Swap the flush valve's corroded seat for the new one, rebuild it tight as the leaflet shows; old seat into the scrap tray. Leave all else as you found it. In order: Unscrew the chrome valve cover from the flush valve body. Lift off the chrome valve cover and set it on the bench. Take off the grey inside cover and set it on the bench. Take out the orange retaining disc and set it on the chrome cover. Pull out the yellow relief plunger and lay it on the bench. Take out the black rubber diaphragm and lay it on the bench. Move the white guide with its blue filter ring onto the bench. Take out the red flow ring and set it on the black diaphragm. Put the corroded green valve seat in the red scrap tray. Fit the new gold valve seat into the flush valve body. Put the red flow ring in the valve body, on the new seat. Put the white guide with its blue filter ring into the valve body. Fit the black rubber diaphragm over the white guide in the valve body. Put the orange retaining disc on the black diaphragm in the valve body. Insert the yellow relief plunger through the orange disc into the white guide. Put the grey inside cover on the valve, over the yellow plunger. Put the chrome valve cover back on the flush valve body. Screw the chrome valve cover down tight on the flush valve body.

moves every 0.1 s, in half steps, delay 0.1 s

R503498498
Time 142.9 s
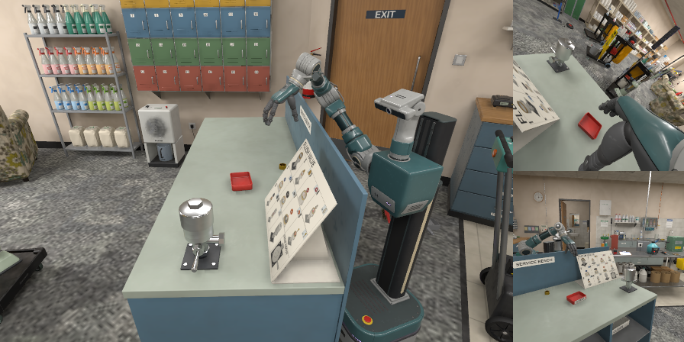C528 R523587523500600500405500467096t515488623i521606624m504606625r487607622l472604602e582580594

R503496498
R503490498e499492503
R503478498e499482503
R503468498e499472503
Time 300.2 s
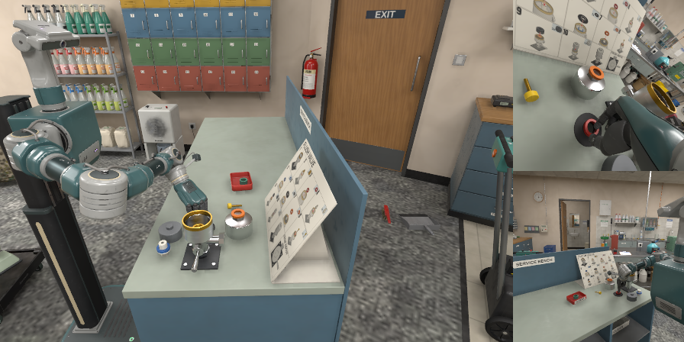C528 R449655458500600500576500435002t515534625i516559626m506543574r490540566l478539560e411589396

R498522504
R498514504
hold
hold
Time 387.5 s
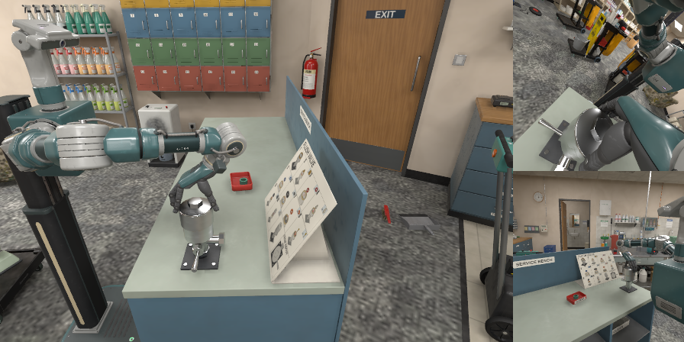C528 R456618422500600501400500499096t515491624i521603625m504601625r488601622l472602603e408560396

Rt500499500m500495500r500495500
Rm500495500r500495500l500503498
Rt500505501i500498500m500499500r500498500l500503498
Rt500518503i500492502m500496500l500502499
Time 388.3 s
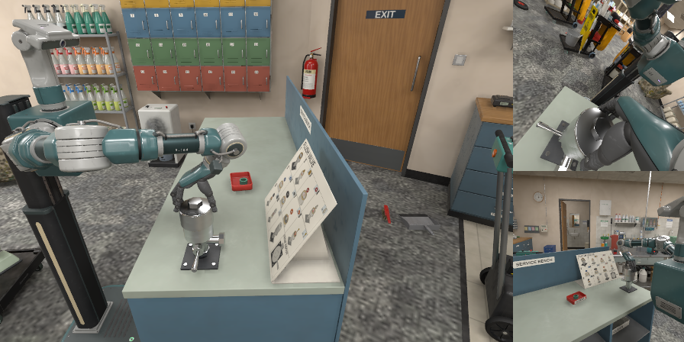C528 R457618422500600500402499520089t515495625i522601626m504597625r488596622l472606601e407560395

R495502503499598498500t502533501e462506450
R494502501499606498500
R495502503499608498500l500499501
R495502503498606497500
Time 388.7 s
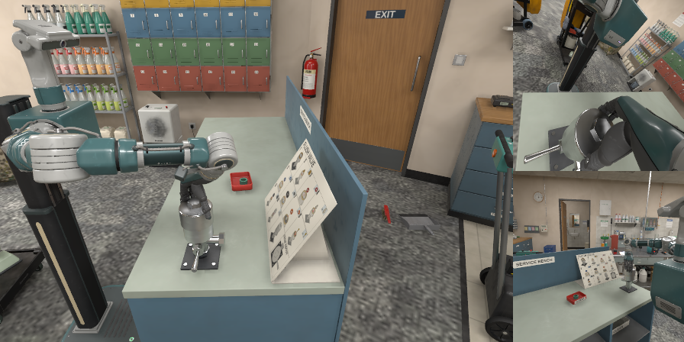C528 R457618422499600500442499582089t514494625i521600626m503596625r488595622l472603603e398562383

R495502503498606497500
R495502503498606497500
R495502503498606497500e415502445
R495502503498604497500
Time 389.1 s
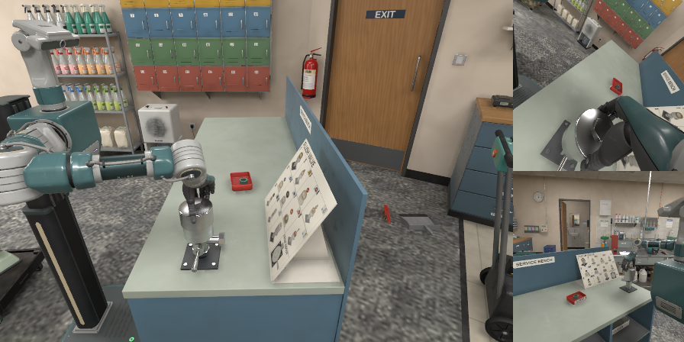C528 R457618421499600501517499599089t514494625i521600626m503596625r488595622l472603603e381563370

R495502503496600498500
R495502503497588499500e450486481
R495502503497578499500t505534502i499484503l500501499
R495502503497574499500e478492494
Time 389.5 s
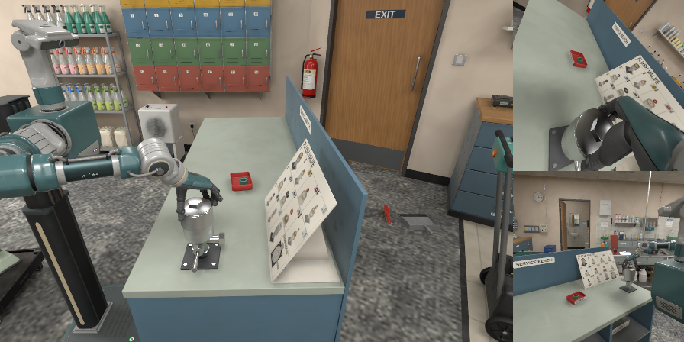C528 R457618421500600501574499567089t514495625i521600626m503596625r488595622l472603603e369561365

R496502505496574500500e490508494
R496502505497576502500i499484503m501490500l500503498e502516496
R496502505498580501500e517522502
R496502505498586501500e534514511
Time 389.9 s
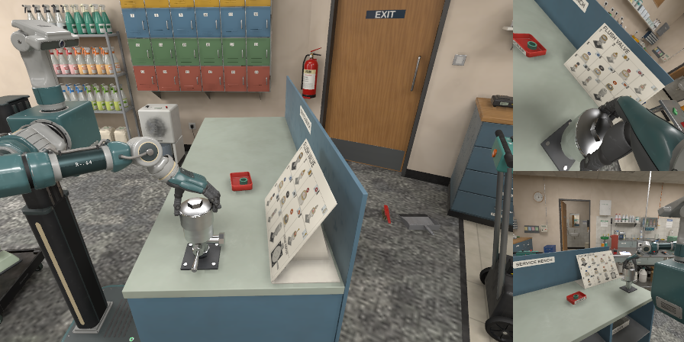C528 R457618421500600501598500518089t515495625i521601626m503596625r488595622l472606601e369564364

R496500505498592501500
R499500505498600501500
R499502505498604501500e578464552
R499500505498606501500
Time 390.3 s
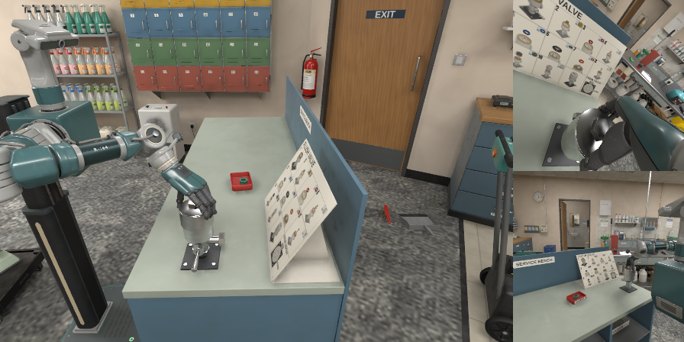C528 R457619421500600501586500448089t515495625i521601626m503596625r488595622l472606601e381560371

R499502505498608501500e579460570
R499502503498608501500e575466574
R499500503498606501500
R499502503499606503500e557488567
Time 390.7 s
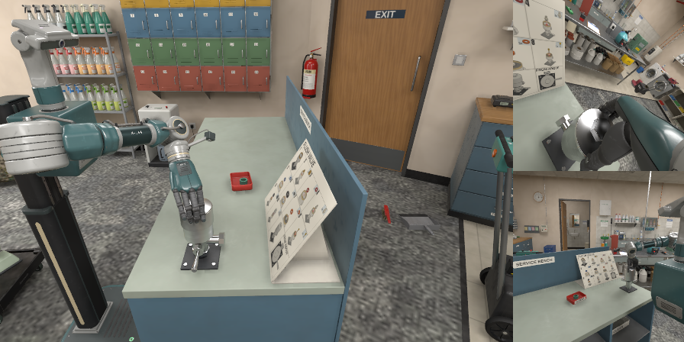C528 R456619422501600500523500403089t514495625i521601626m503597626r488595622l472606601e397554386

R499502503501606502500e548480567
R498502504500606500500e539478563
R498502504500600500500e532490551
R498502504500580500500e522492538
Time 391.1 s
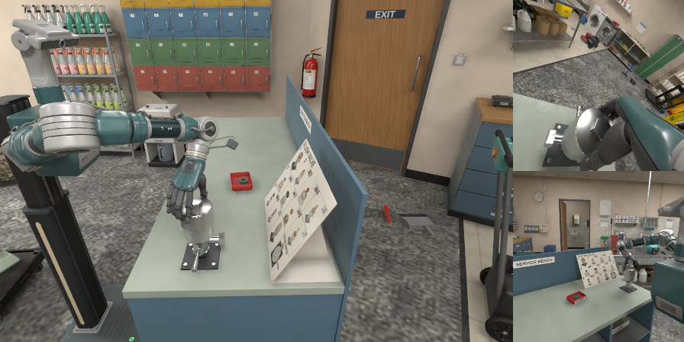C528 R456619422500600500449500414089t515495625i521601626m503597626r488595622l472606601e406550398

R499502503500556500500t501521502i499489502m501493500
R499502503500530500500t500505501i500498501m500498500
Rt500499500i500501500m500501500r500501500l500501500
Rt501499500i500502499m500501500r500502500l500502499
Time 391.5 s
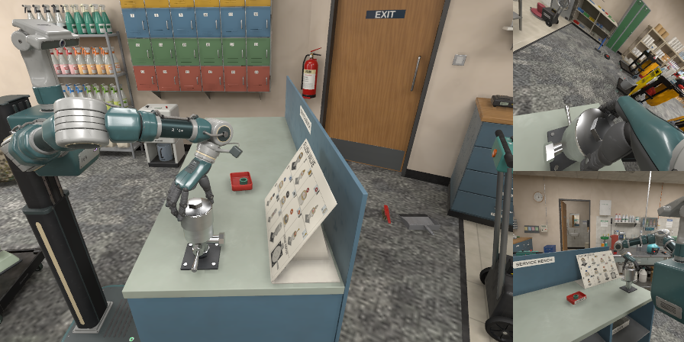C528 R457619422500600500428500430092t514493624i521602625m503598625r488595622l472607600e407549401

Rt501499500i500502499m500502500r500503500l500502498
R497500502t501499500i500502499m500502500r500503500l500502498
R497500502500494500500t501494497i500509496m500510499r500509500l499509493
R498500504500476500500t501489495i500513493m501512497r500513497l499509493e495492499
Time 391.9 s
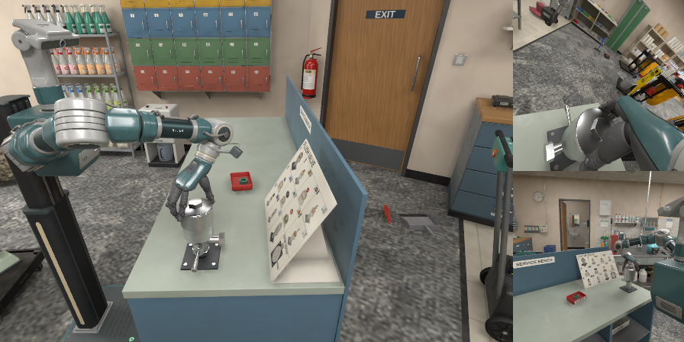C528 R456619422500600500430500429096t515490624i521604625m503603625r488600622l472609599e407549401

R498500504500450500500t500491495i500514491r500511497
R498498501500422500500t500496498i500508495l500501499
R497496499501404502500i500500499l500499501e468480468
R497496502501396502500i500496503r500501500l500498501
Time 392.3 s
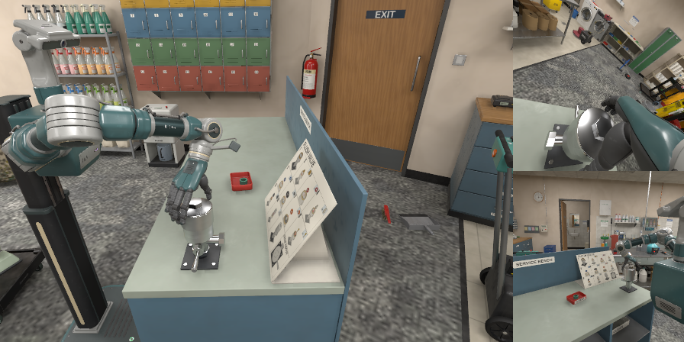C528 R457619422500600500475500403096t515483620i521615619m504612623r488611619l472613596e403546397

R498498504500396500500l500498501
R498500504500396500500l500497502
R498500504500396500500e440540417
R498498504500396500500e431558408
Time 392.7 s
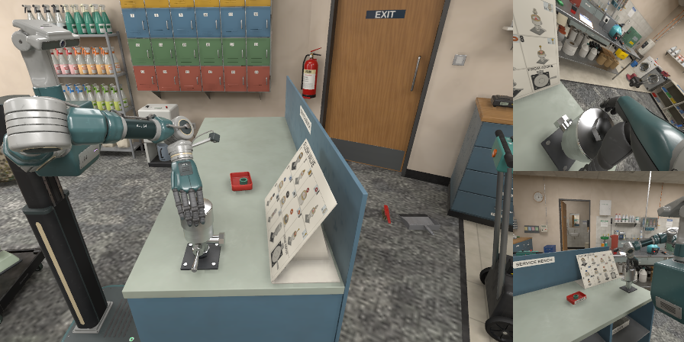C528 R457619422499600500551500414096t515483620i521611622m504612623r488612619l472609598e392548383

R498498501500396500500
R497498502500396500500
R497498502502396499500
R497500502503402501500e432542454
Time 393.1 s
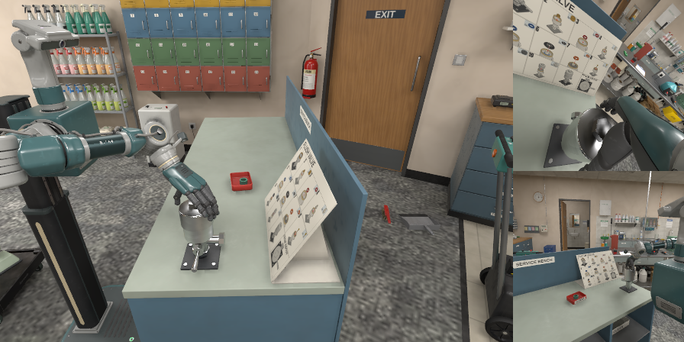C528 R456619422500600499597500476096t515483620i521611622m504612622r488612619l472609599e376559368

R498502501501408502500
R499500503500412500500
R498500501503418501500
R498498501503420501500
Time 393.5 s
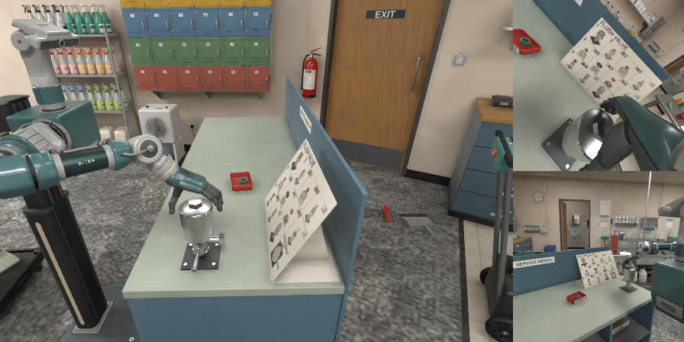C528 R456619422500600499591501540096t515483620i521611622m504612622r488612619l472609599e368565363

R498498501503418501500e514530501
R498498501501416502500e528540505
R498500501501410502500
R498500501501404502500
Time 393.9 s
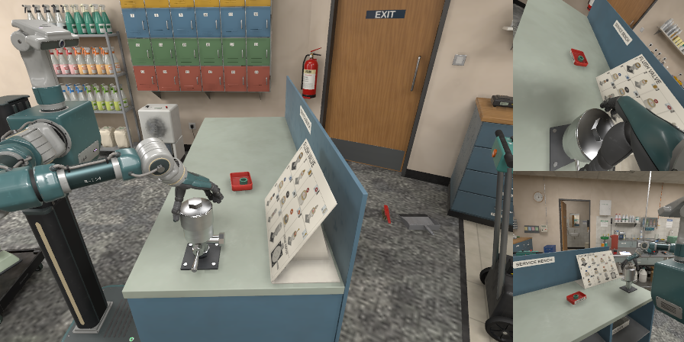C528 R456619421500600499550501587096t515483620i521611622m504612622r488612619l472609599e374571365

R499498503500398500500
R498500504500394500500
R498500504501394502500e583498556
R498500501499394503500
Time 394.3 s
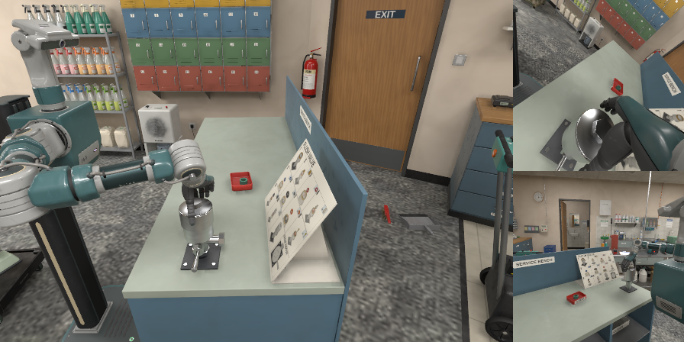C528 R456619422500600501476499597096t515483620i521611622m504612622r488612619l472609599e390572374

R498498501498394501500e576490567
R498498501498394501500
R498496501497398502500e556488565
R497500502497402502500e548470563
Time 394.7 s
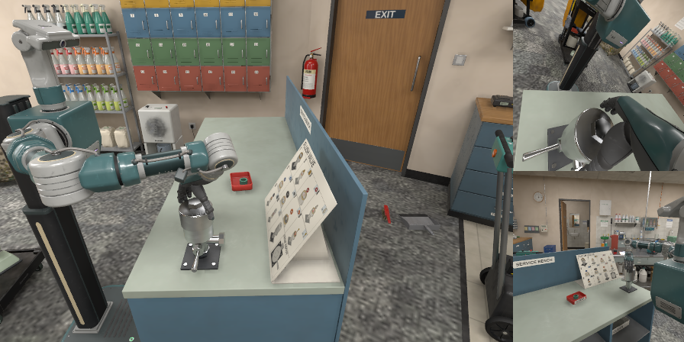C528 R456619422500600502415499552096t515483620i521611622m504612622r488612619l472609599e404570387

R498498501496414500500e532446555
R497496499496430500500e519446545
R497496499498454501500t500504502i500493503m500495502r500495503l500495504e514466531
R498500501498478501500
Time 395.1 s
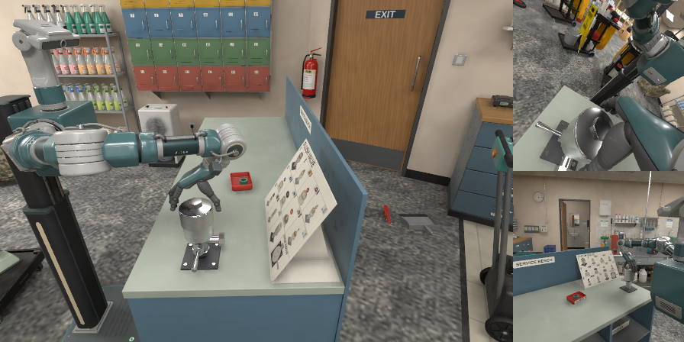C528 R456619422500600501400500503096t515484620i521610622m504611623r488611620l472608600e408561396

Rt500503502i500494502m500495502r500494502
Rt500502501i500497501m500496501r500494500l500497502
Rt500502502m500496501r500495500
Rt500504502i501494501m500495501r500495500l500498501
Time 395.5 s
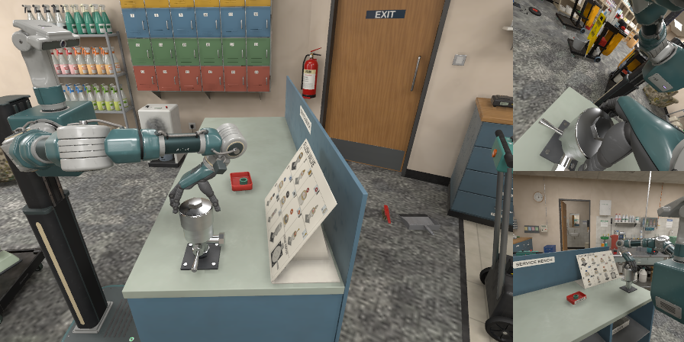C528 R456619422500600500400500500096t515487623i520604625m504604625r488603621l472603603e408560396

Ri501493500m500494500r500495500l500497502
Rt500506501i500494500r500495500
Ri500501500m500495500r500495500l500501500
Rt500502500m500495500r500495500l500499500
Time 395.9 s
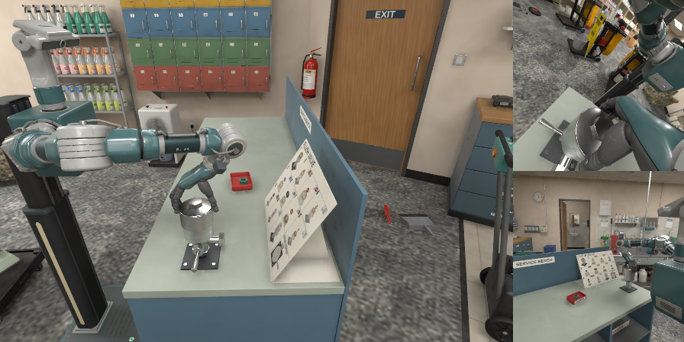C528 R456619422500600500400500500092t515492624i521599625m504598625r488596622l472601604e408560396

Rt500502501i500499501m500499500r500495500l501496502
R497498502500512500500t500515502i500489501m500497500l500493503
R497498502500532500500t500528502i499483501m500493500l500496502
R497498502499560498500t501537501i499480501m500490500e488506479
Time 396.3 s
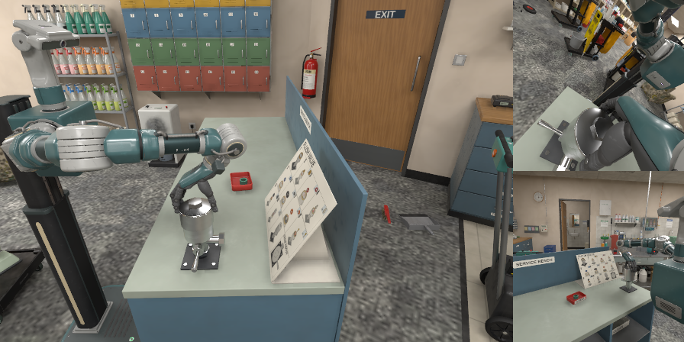C528 R457619422500600500401500511088t515495624i522598625m504598625r488592621l472594607e408561395

R494498501499586498500m500490500e475502464
R494498501501602497500t502534500i499480501m500489500r500495500
R492498502502608499500t503534500l500499500e448504438
R493500504499608498500e438510432
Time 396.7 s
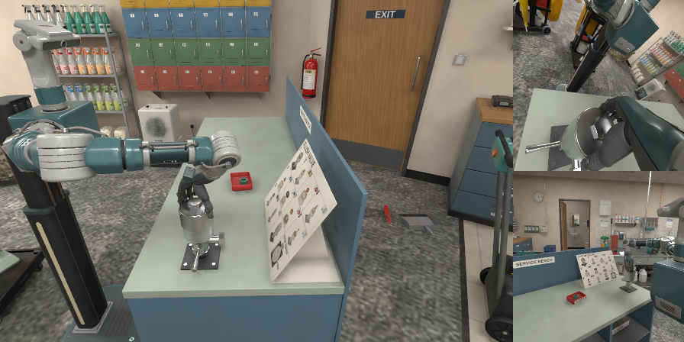C528 R457619422500600500432500573086t514496624i521597625m503597625r487591621l472593608e400561385

R493498504499608498500e426518427
R493498504499610498500t504535500r500499500e419514431
R493498504499610498500e415504441
R493498504498604497500e418500450
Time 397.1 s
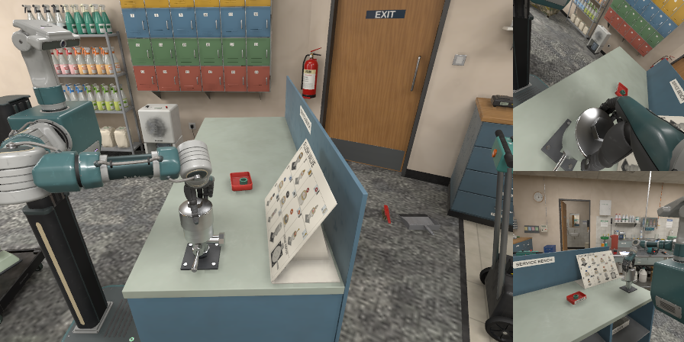C528 R457619421499600500506500600086t514496624i521597625m503597625r487591621l472592608e383563371

R493498504498598497500r501497500e427498461
R494498506499594498500e441492474
R494498506499586498500i499479501r501495500e453488483
R494498506497578499500
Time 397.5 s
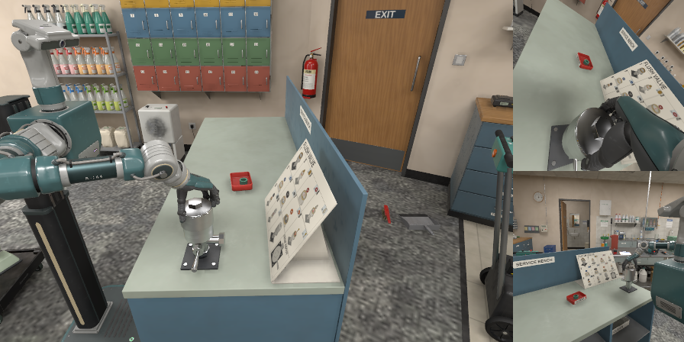C528 R457619421500600501568499573086t514497625i521598625m503598625r487591621l472592608e370562365

R495498507497574499500e484492496
R497498506497574499500e495508496
R497498506497574499500t505533500r501497501e509518499
R497498506497578499500e520520502
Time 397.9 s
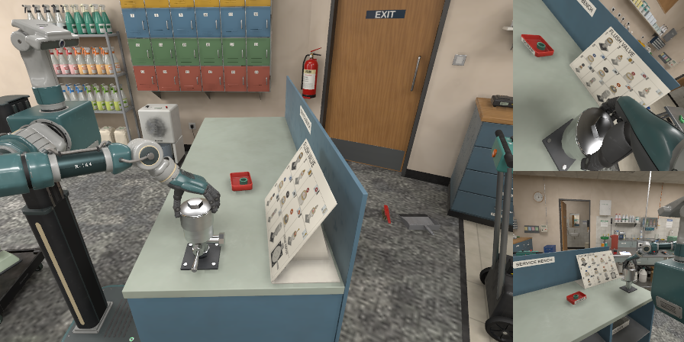C528 R457619421500600501597500526086t515497625i521598625m503597625r487591621l472592608e368563364

R499498505499588498500e541512515
R500496507499598498500
R500496507500604500500
R501496506498606501500t502533500i499478502r500496500e581464557
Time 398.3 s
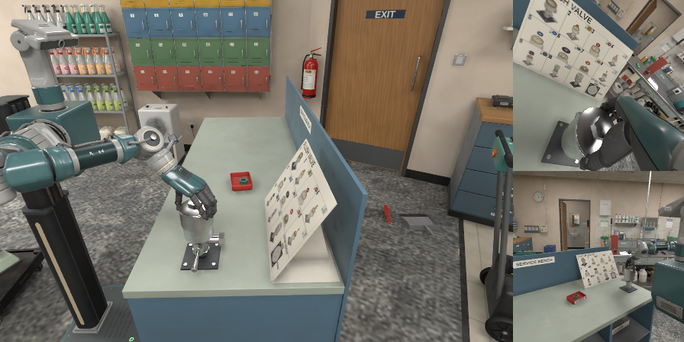C528 R456619421500600501590501457086t516497625i521598625m503597625r487591622l472592608e379561369

R501498506497608499500e582460566
R502498503497608499500e580464574
R502496503498608501500
R502498503498608501500e561486566
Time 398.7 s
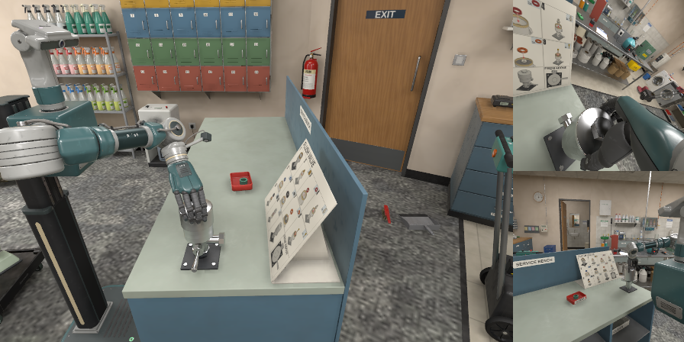C528 R456619422500600501532501405086t515497625i520598625m503597625r486591622l472592608e396555384

R501498502500608500500e551478568
R499498503498602501500e540474565
R499498503498582501500e528484549
R498496501500558500500
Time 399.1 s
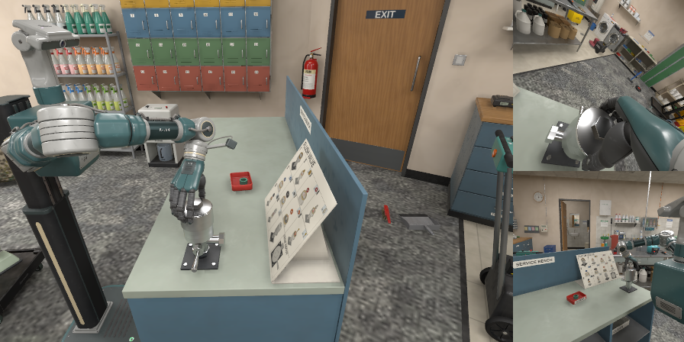C528 R457619422500600500463500407086t508498624i523598625m504598625r487592622l472592608e405550397

R497496502500532500500t512532501m500487500r501495500
Rt520532501i494478501
Rt524532502
Rt526532501i492478501m498487500
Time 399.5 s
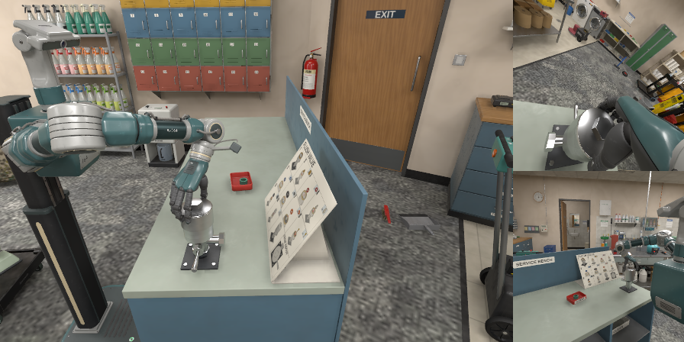C528 R457619422500600500454500411085t504498623i526597625m506598625r487592622l472592608e406551398

R497498502500512500500t526533501
R497498502500526500500t525533500e505492513
R497498502500538500500t526534500i492478501e508486521
R498498501499542498500
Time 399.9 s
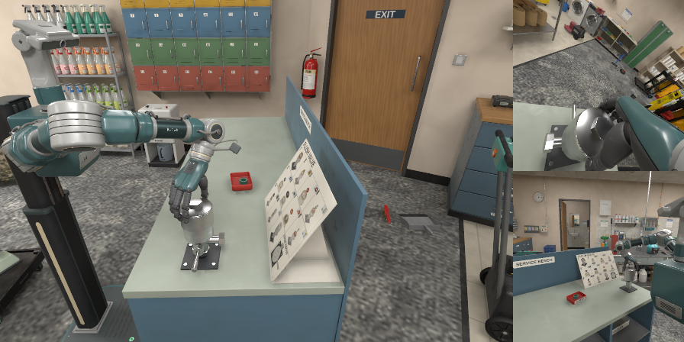C528 R456619423499600500445500416085t507497624i523598625m504597625r488590622l472592608e406549400

R505498497499540498500t526534500m499490500r499500500
R508498493502528499500i494477501r500503500
hold
hold
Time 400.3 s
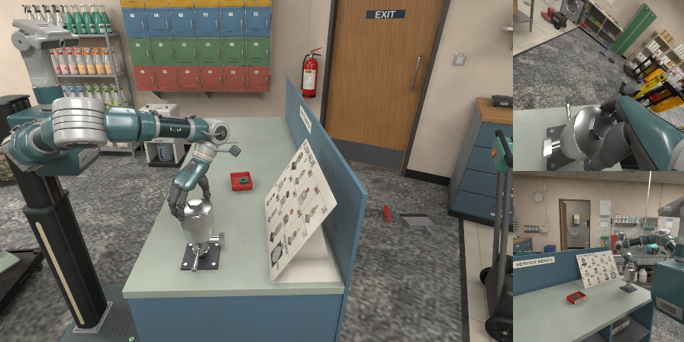C528 R456619423499600501434500425085t512497624i519598625m502596625r487590622l472592608e407550401

Rt522534499m500491500r500497500
Rt512522502i498485502m500494500r500498500
Rt504505501i499496501m500499500r500499500
R502500496499506498500t500499500i500501500m500501500r500502500l500501500
Rt501499500i500501500m500501500r500503500
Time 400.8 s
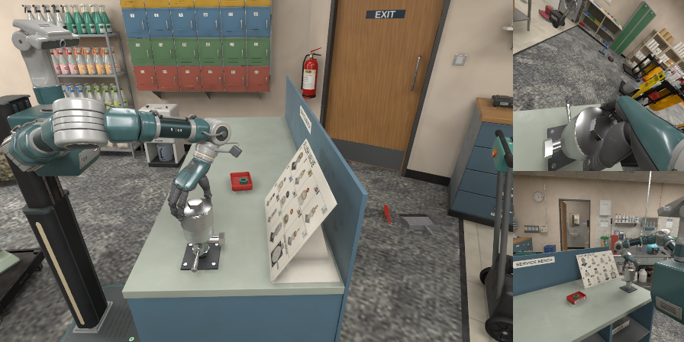C528 R456619422500600500433500426089t509495624i519600625m502597625r487590622l472593608e407550400

Rt502499501i500502500m501502500r500503500
Rt502499501i500502500m501502500r500503500l500503499
R497496502t503496499i500504500m501508500r500509500l500507497
R495488503t505489495i501509496m501512497r500518497l500510495
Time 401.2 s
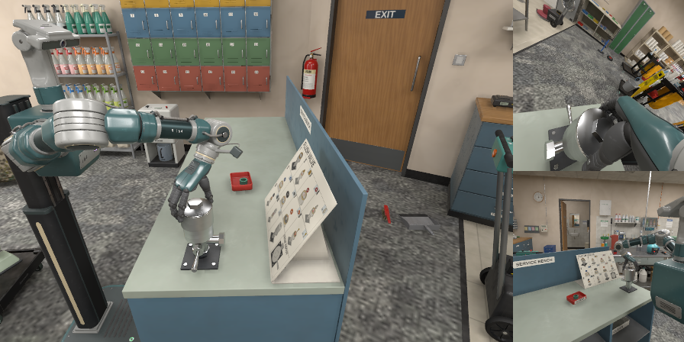C528 R457619422500600500432500427096t511491624i519603625m503601625r487596622l472597606e407550400

R497476502t505488495r500516497l501510494
R497460502t503494498i501505498e495480507
R497448502t501499500l500504497e489464513
R498442504i501500500l499503498e489462518
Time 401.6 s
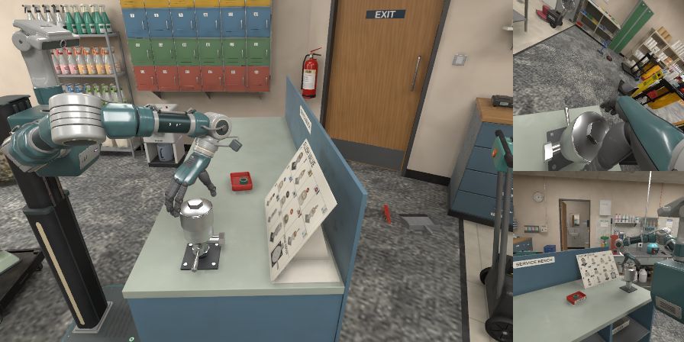C528 R456612422500600500432500427096t515482620i520611621m503611622r487612619l474603603e405545401

R499446503498500501500t500501500m501500500e492472514
R498460501
R498476501
hold
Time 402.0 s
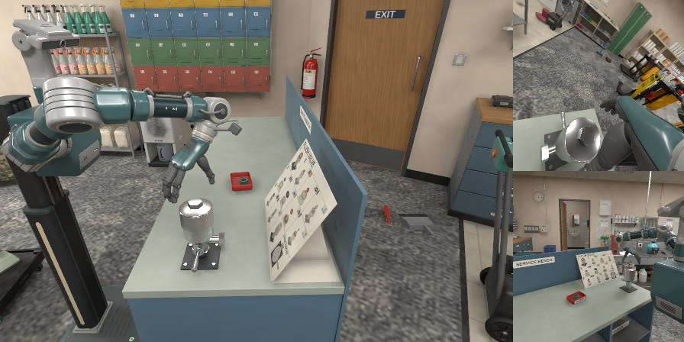C528 R456603422500600500432500427096t515483620i521611621m504611622r487612619l473603603e403540403

R498496504
hold
hold
hold
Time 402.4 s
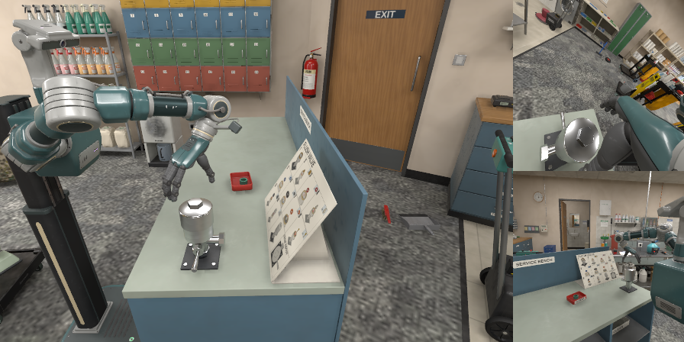C528 R456602422500600500432500427096t515483620i521611621m504611622r487612619l473604602e403540403

hold
hold
hold
hold
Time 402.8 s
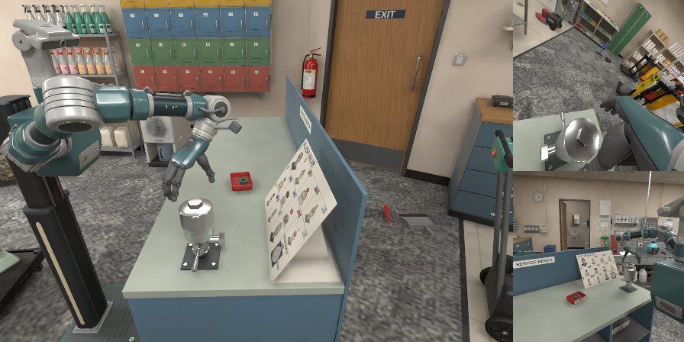C528 R456602422500600500432500427096t515483620i521611621m504611622r487612619l473604602e403540403

hold
hold
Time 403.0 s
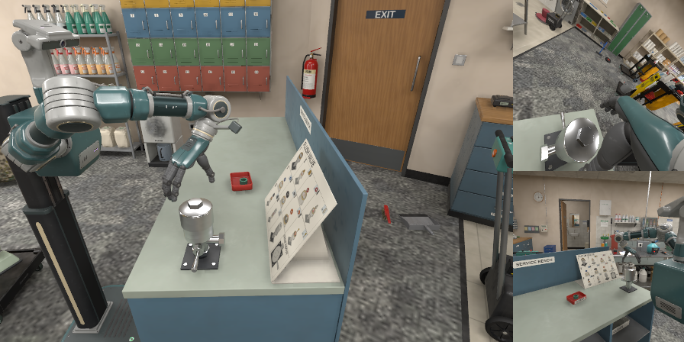C528 R456602422500600500432500427096t515483620i521611621m504611622r487612619l473604602e403540403

hold
hold
hold
hold
hold
hold
hold
hold
hold
hold
hold
hold
hold
hold
hold
hold
hold
hold
hold
hold
Rl499502498
hold
hold
hold
hold
hold
hold
hold
hold
hold
hold
hold
hold
hold
hold
hold
Rl500503498
hold
hold
hold
hold
hold
hold
hold
hold
hold
hold
Rl499502498
hold
hold
Rl500502499
hold
hold
Rl499503498
Rl499503498
Rl499503498
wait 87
done
